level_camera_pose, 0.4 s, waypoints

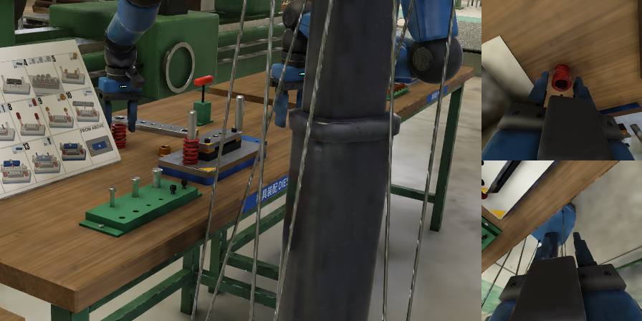R 136 385 1524, 0 100 0, 84 0 55, 45. L -268 478 1707, 0 100 0, 90 0 44, 51. Base. Camera 529, 2 30 95, 100 -7 0
R534596631500600500584500555045 L433619677500600500590500544051 B500500500

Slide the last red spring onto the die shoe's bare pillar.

L433619677500600500590500544011
